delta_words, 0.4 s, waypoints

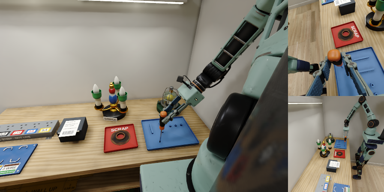R 106 398 487, -66 74 -13, -19 0 98, 32. Base. Camera 580, 1 51 86, 100 -2 0

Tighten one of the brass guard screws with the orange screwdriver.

R left 2 down 6 tipaway 2 tipright 10 close 32 B500500500
